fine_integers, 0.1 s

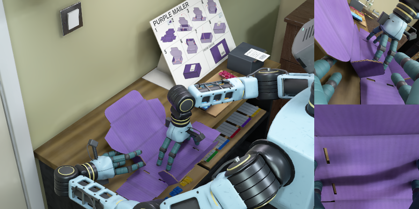R 456 20 807, 0 0 -100, -7 100 0, 112, tips 18 -78 124, 19 78 123, -19 79 124, -19 -78 123. L 519 181 855, -13 -97 -19, -86 1 51, 81, tips 19 49 131, 19 -49 131, -19 -49 131, -19 49 131. Base. Camera -275 907 1879, 54 -58 -61, -73 -69 1
45573,1999,80693,-1177,31385,-14,11170,1816,-7798,12382,1857,7808,12336,-1857,7872,12360,-1857,-7818,12345,51893,18070,85484,15160,-9848,6393,8149,1857,4905,13137,1857,-4864,13121,-1857,-4906,13135,-1857,4860,13103,0,0,0

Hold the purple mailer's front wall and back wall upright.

45607,1912,79823,-1188,31420,-74,11170,1785,-7661,12470,1857,7579,12443,-1857,7693,12475,-1857,-7697,12485,51562,16528,85215,14593,-10433,6441,9948,1857,5799,13130,1857,-5790,13114,-1857,-5830,13127,-1857,5769,13097,0,0,-1
